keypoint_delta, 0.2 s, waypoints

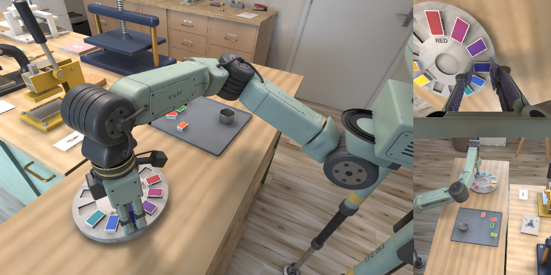R -131 422 248, 0 100 0, 53 0 -85, 33. Base. Camera 466, 4 64 76, 100 -5 0

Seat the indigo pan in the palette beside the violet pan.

R500504501503500496498500503 B500500500
